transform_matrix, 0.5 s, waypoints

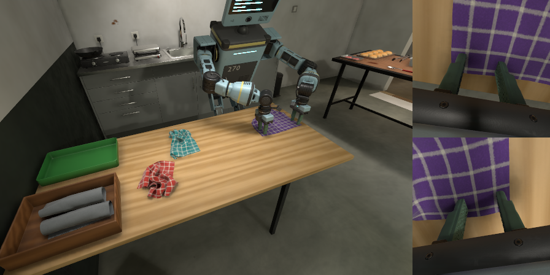R 569 -91 16, 1 5 -100, 100 0 0, 42. L 565 155 14, -1 -6 -100, -100 0 1, 42. Base. Camera 1365 -726 681, -76 27 -59, 36 93 -4
right matrix: 0.003 1.000 0.005 0.569 0.999 -0.003 0.046 -0.091 0.046 0.005 -0.999 0.016; gripper: 0.042
left matrix: 0.001 -1.000 -0.009 0.565 -0.998 -0.001 -0.061 0.155 0.061 0.009 -0.998 0.014; gripper: 0.042
base: 0.000 0.000 0.000

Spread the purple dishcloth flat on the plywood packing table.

right matrix: 0.003 1.000 0.006 0.569 0.999 -0.003 0.054 -0.091 0.054 0.006 -0.999 0.008; gripper: 0.036
left matrix: 0.001 -1.000 -0.005 0.565 -0.998 -0.001 -0.062 0.154 0.062 0.005 -0.998 0.010; gripper: 0.036
